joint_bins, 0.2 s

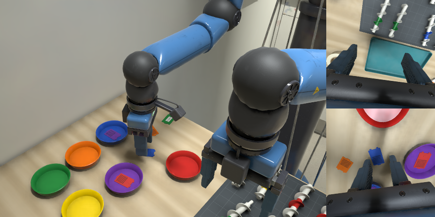R joints 3 6 87 0 -93 62, 472 -236 839, 0 0 -100, 91 42 0, 38. L joints -19 29 79 0 -107 19, 571 46 976, 0 0 -100, 0 100 0, 94. Torso joints 778. Camera 892 134 1400, -63 -46 -62, -60 80 1

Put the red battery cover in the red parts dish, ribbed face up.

125 145 115 128 124 152 103 128 128 127 128 128 128 255 128
